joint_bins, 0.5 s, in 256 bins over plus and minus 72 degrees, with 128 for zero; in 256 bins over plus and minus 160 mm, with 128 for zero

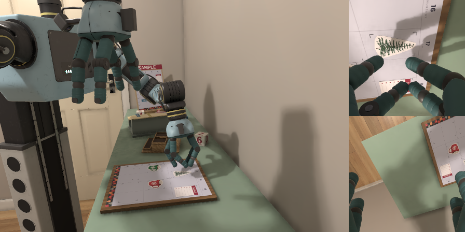R joints -19 125 30 116 123 -82 -51, 401 -283 322, 0 0 -100, 0 100 0, 112, tips 19 -66 131, 19 66 131, -19 66 131, -19 -66 131. L joints 45 13 -63 91 -140 85 82, 478 -27 60, 21 -19 -96, 92 36 14, 25, tips 18 6 129, 19 -35 131, -19 -5 131, -19 10 131. Torso joints 729. Base. Camera 597 -616 367, -24 94 -26, 97 24 -3

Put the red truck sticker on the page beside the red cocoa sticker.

128 128 128 128 128 128 128 255 128 128 128 128 128 128 128 128 128 128 128 128 130 151 140 158 147 141 115 85 128 138 129 128 131 128 128 117 128 128 137 128 128 128 128 128
